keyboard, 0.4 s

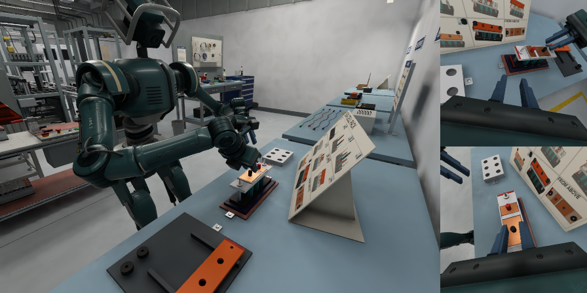R 99 309 574, 45 73 52, 75 0 -66, 23. L 131 306 801, 22 59 -77, -90 -19 -40, 28. Base. Camera 428, 0 38 92, 100 -1 0

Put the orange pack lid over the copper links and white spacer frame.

R> a32 r10 s77 k1 q1 j1 z40
